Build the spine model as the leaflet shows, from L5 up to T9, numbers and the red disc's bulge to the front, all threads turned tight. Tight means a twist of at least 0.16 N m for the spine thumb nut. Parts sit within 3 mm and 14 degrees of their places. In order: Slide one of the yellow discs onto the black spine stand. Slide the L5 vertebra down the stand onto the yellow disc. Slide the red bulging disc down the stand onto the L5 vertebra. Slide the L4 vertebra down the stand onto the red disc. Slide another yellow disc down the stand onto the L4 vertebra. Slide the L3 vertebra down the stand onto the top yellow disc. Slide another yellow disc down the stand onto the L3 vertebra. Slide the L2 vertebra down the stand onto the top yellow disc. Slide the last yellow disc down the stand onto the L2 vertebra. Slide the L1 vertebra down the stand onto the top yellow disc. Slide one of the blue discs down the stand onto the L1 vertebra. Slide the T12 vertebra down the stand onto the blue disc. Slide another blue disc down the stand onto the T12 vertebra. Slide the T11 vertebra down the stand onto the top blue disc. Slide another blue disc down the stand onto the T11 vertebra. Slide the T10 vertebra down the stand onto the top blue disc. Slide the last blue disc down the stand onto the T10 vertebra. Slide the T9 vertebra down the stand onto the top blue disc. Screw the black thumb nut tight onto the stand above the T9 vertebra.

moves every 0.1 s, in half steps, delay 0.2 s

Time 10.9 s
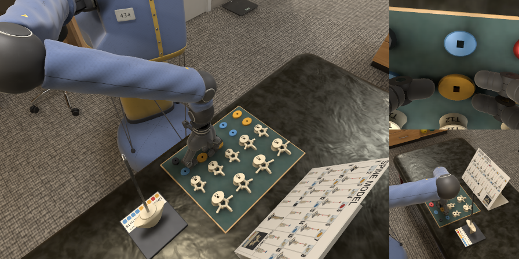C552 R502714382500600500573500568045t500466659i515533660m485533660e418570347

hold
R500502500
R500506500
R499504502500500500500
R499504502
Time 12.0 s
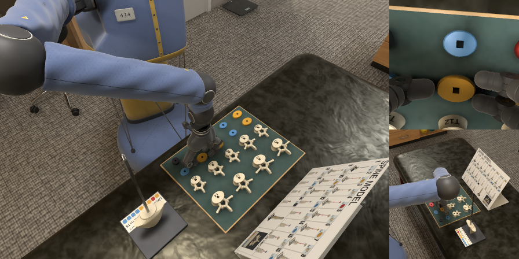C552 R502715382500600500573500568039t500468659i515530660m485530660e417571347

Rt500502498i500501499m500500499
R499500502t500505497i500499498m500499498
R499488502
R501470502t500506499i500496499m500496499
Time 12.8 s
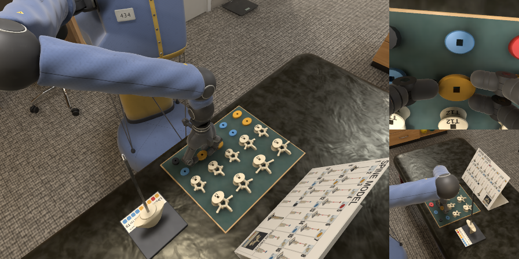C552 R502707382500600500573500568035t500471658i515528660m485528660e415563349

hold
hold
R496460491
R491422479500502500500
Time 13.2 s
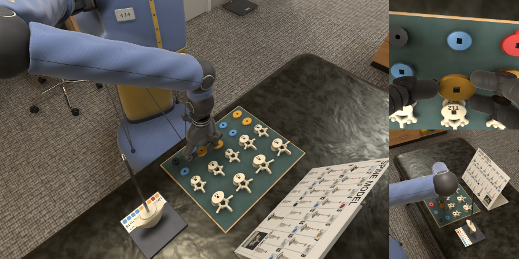C552 R502704382500600500573500568035t500471658i515528660m485528660e415563349

R488400474e453436514
R487398472500502500500e454434519
R489396470e454438519
R487396470499502502500e454444519
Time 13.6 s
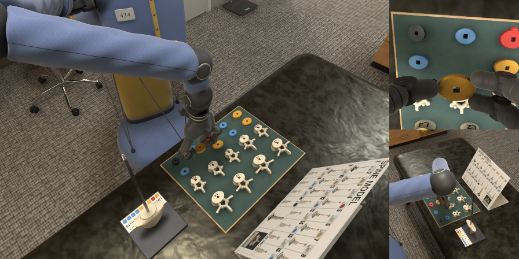C552 R499688377501600500574500567035t500471658i515528660m485528660e405550352

R487396470501504502500e457446522
R487396470e458446524
R489396470499502502500e460448525
R489396470499502502500e464448528
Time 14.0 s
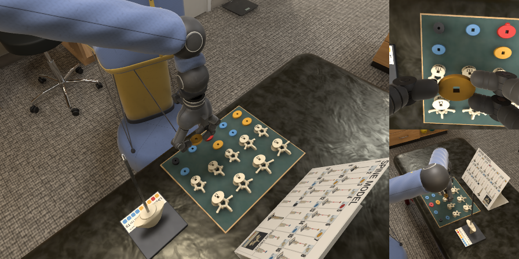C552 R496666370500600500575500566035t500471658i515528660m485528660e394537357

R487396470e466452528
R487396472499502502500e469454529
R489396470499504502500e473454530
R489398470e477454531
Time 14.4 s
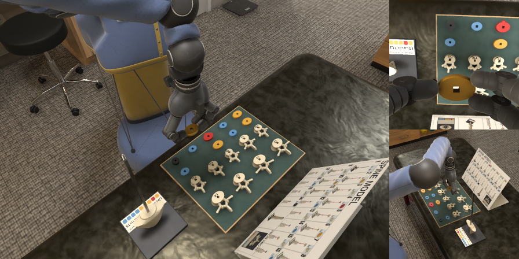C552 R493643363500600500576500565035t500471658i515528660m485528660e386526363

R489396470499502502500e481454534
R487398470499502502500e485452540
R486398467499502502500e492428562
R483402462499502502500e501412581
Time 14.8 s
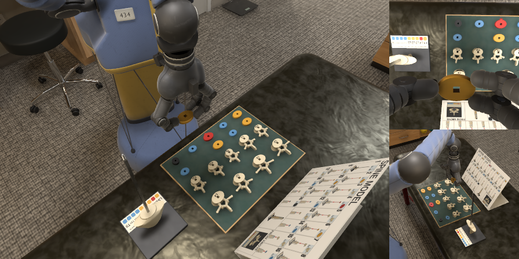C552 R490621356500600500577500564035t500471658i515528660m485528660e381515371

R477412448e501432566
R470432432498502499500e499466535
R463462414e498492508
R459488406499502502500e502506494
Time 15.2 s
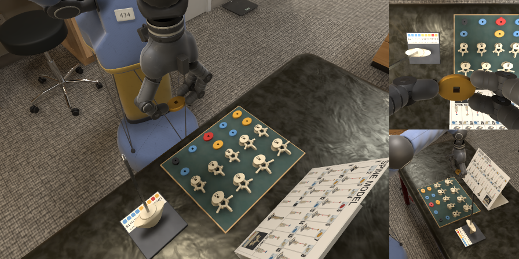C552 R486601346500600500578500563035t500471658i515528660m485528660e381501385

R463500420e505512489
R474504441e505510489
R487502470
hold
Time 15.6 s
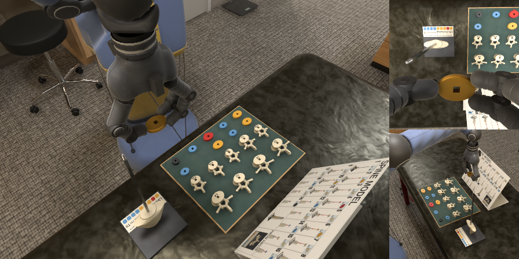C552 R477599327500600501579499562035t500471658i515528660m485528660e381502383

R501498502
hold
R496500499
R475512485
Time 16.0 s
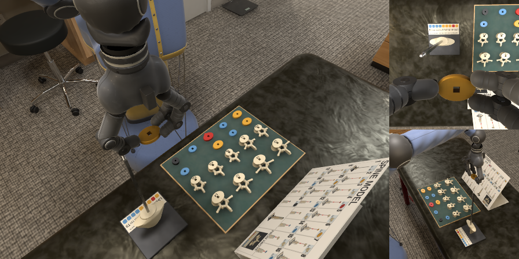C552 R476599324500600500579500562035t500471658i515528660m485528660e381502383

R452522471498498499500
R447526467
R455520474
R476510488
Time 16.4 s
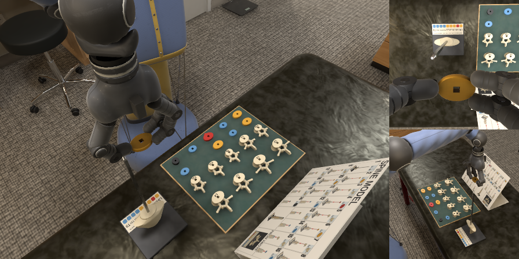C552 R469603320500600500578500562035t500471658i515528660m485528660e375505381

hold
hold
hold
hold
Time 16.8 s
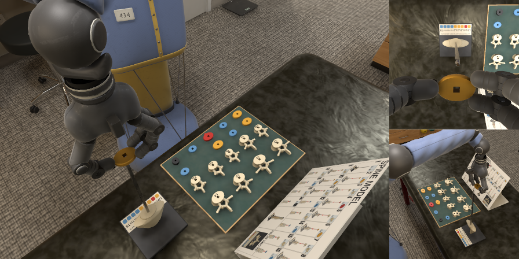C552 R465605317500600499578500563035t500471658i515528660m485528660e373506380

hold
R490504514e489502501
R481510526e475502502
R483512524
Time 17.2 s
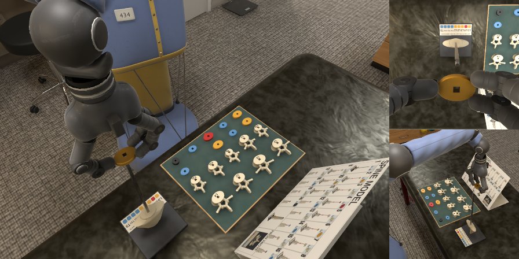C552 R464606317500600499578500562035t500471658i515528660m485528660e371506381

R490514516
R498510508502500501500
hold
hold
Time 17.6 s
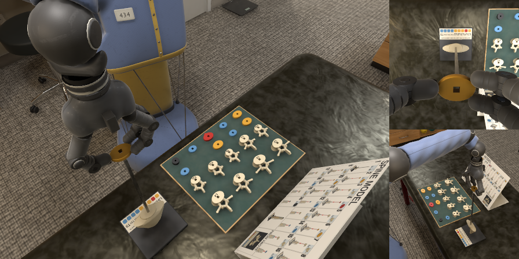C552 R461609321500600499578500562035t500471658i515528660m485528660e367507380

hold
hold
hold
R501506502
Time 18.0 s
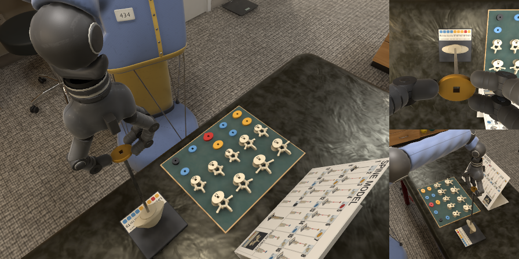C552 R461609321500600500578500562035t500471658i515528660m485528660e367507380

R501516504
R499522504
R499524502
R501530502499500498500
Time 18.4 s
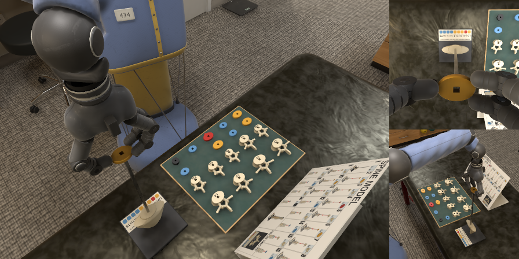C552 R461612321500600500578500562035t500471658i515528660m485528660e367508379

R503534505497500495500t500504499i500495498
R499536504489500487500e441544474
R499532504481500476500e398564471
R497528503477500469500e382572477
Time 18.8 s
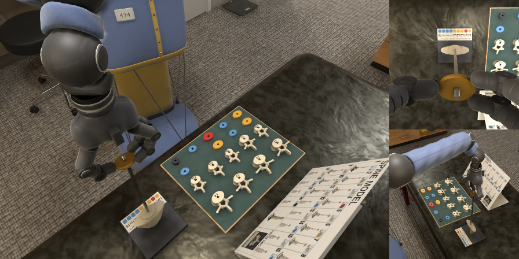C552 R461619321502600498578499562035t500470659i515528660m485528660e360514375

R499530502478500467500
R501530502476500467500
R503536503477500469500
R501556502485500477500e433564488
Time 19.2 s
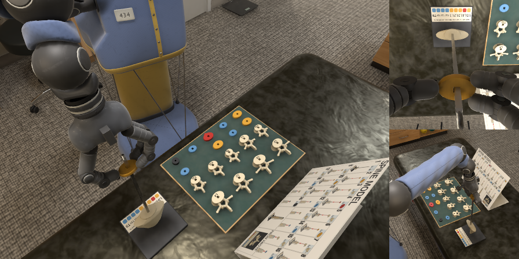C552 R461626320523596482577493563035t500471659i515528659m485528660e337528372

R503576503491500487500e464558480
R503590503t500503499i500497499m500497499e486554474
R501600502m500498499e496554470
R499602502t500502499m500499499e500554469
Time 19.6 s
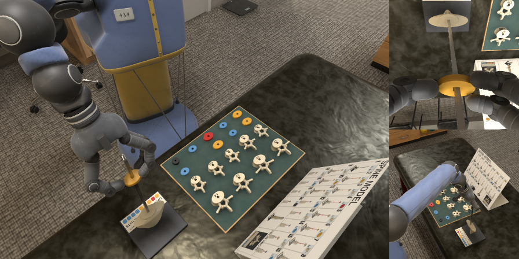C552 R462640320535589473576489564034t500471659i515527659m485526659e329539368

R501602502e502552469
R501602502e506556469
R501598504e506556470
R501594504499500498500e507554473
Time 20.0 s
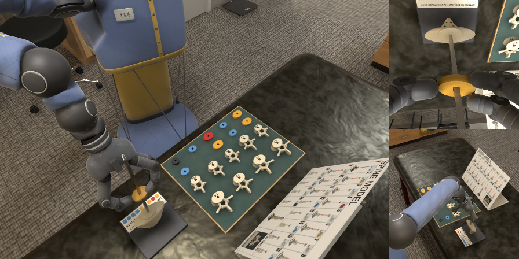C552 R462663320536589473576489564034t500470658i515527659m485527659e332549361

R501586504e507554475
R501564504e499558479
R501538502500498500500e488560484
R499514502e488538493
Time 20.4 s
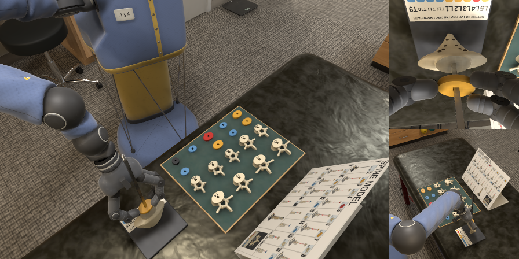C552 R462683320536589472576489564034t500470658i515527659m485527659e334560356

R501502502e495518497
Rt500503500m500498500
Ri500498500
Rt500502500
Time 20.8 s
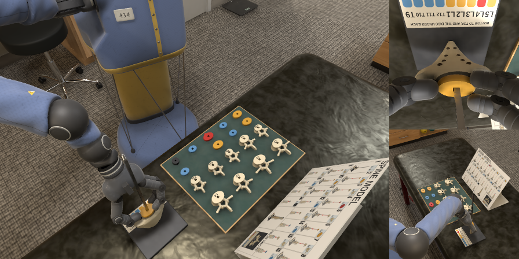C552 R462686320536589473576489564034t500470658i515527659m485527659e332564355

Rt500501500i500499500m500500499
Rt500499500i500501500m500501500
Rt500497500i500502500m500503500
Rt500496500i500504500m500504500
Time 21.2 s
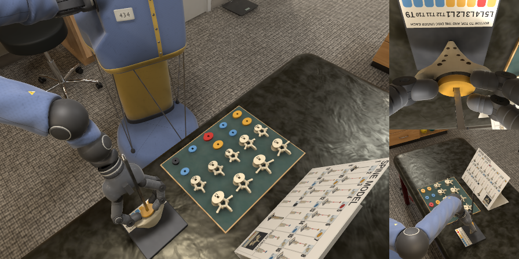C552 R462686320536589473576489564035t500470658i515527659m485527659e332565355

Rt500495501i500505500m500505500
Rt500490508i500513512m500512512
Rt500485515i500509513m500509513
Rt500489514m500507511
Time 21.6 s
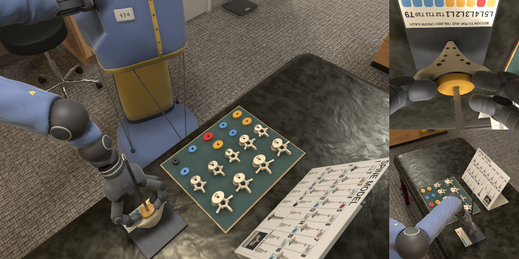C552 R462686320536589473576489564043t500466658i515532660m485531660e333565355

Ri500504506m500506506
Rt500492506i500504504
Rt500490504
Rt500494501i500502501m500501501
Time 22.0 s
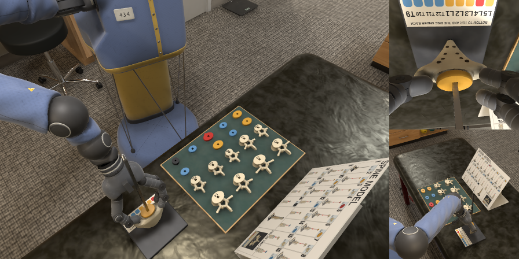C552 R462684321536589472576490564058t500462669i515542673m485542673e333563355

Rt500494500
Rt500494500
Rt500493501
Rt500491503
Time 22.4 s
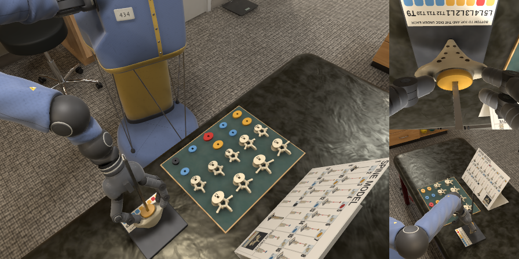C552 R462685320536589472576490564058t500464667i515545675m485545675e333563355

Rt500490504i500500501
R496510507t500489505
R476504527t500488505e461540506
R458498551t500488505e431546517
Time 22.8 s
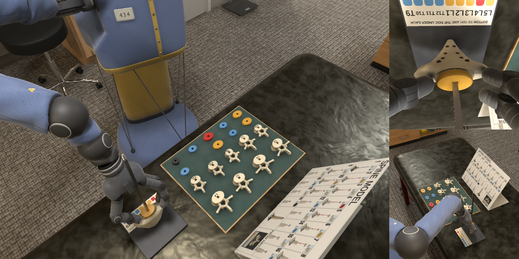C552 R462685320536589472576489564059t500463667i515545675m485545675e333564355

R452490570502500499500t500493503e436522524
R467480584503498503500t500500502
R513484584506496510500t500503501
R558492578510492515500
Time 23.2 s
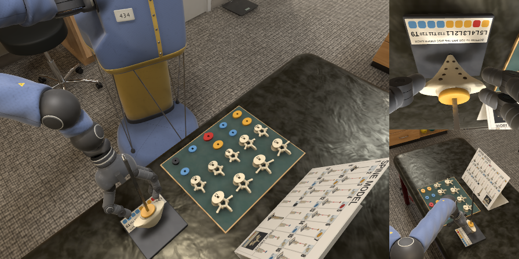C552 R454684332536589473576489564072t500450673i515545675m485545675e322568359

R580498573512492518500e628456462
R583498570512492518500e635456468
R582498563510492515500e633464475
R588502557509492513500e636480478
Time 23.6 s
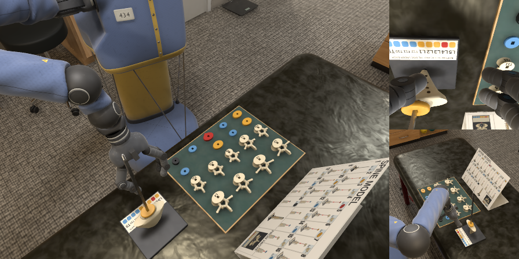C552 R465683348528594480573492568069t500453674i515545675m485545675e347558352

R595506546507494512500e634492480
R597510538508494510500e628498486
R601510533506496508500e622502493
R599510531504496507500e618504498
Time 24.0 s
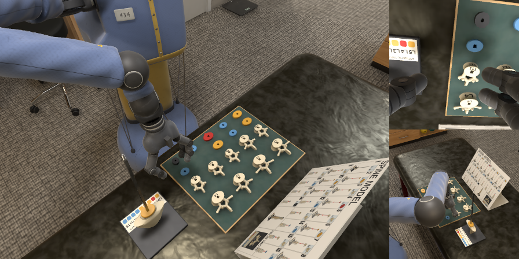C552 R485685360519597488570495571069t500454674i515545675m485545675e377554348

R600512529504494507500e617510502
R602510527504496507500e614514506
R602512529504496507500e613520509
R600512529505496505500e609518517
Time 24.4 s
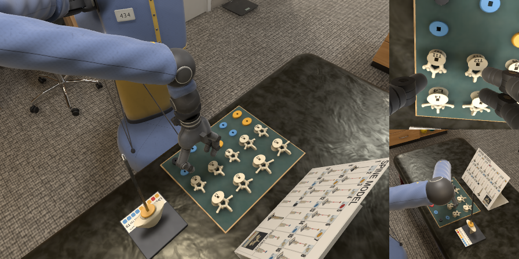C552 R506688366513599493568496573069t500454674i515545675m485545675e404555349

R600512529505496505500e608520521
R600512529504496507500e609522525
R602512529504496507500e612524532
R599510526504496507500e606524537
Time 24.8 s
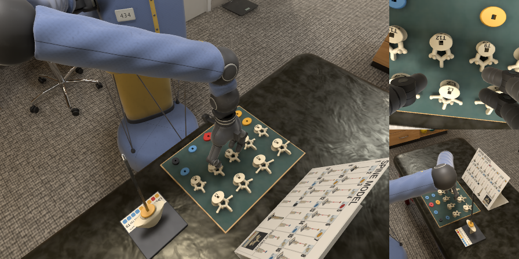C552 R528691372508600497566497575069t500454674i515545675m485545675e429559354

R585510523503496505500e590522534
R565508519501496502500
R536502512
R511498505500500500500
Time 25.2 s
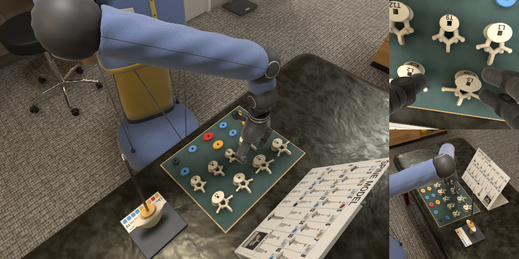C552 R548694377502600501564498577069t500454674i515545675m485545675e449563362

hold
hold
R508524500500502500500
R514550502500504500500
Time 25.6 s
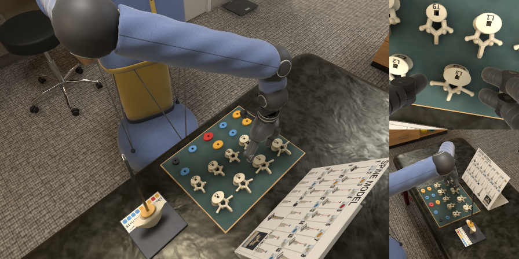C552 R551694378502600501564498577069t500454674i515545675m485545675e450563362

R512558503
R506548502e513536497
R502538501e511526499
R499528502
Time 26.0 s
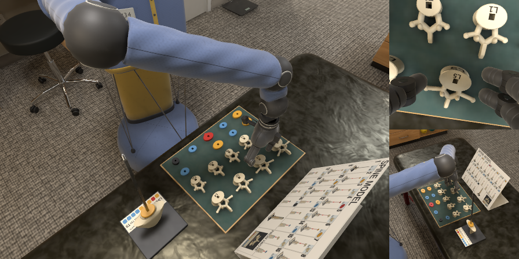C552 R553704378501600502565498576069t500454674i515545675m485545675e454571362

R499514502
hold
hold
hold
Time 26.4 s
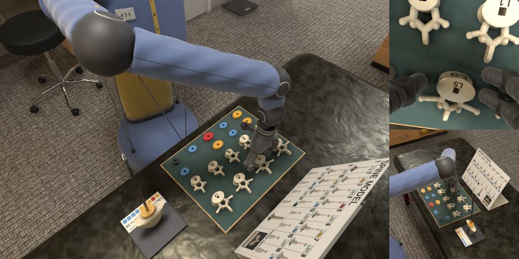C552 R553709377502600501565498576069t500454674i515545675m485545675e455574362

Rt500514503i500492503m500490503
hold
Rm500489502
Rm500490501
Rt500502500m500491500
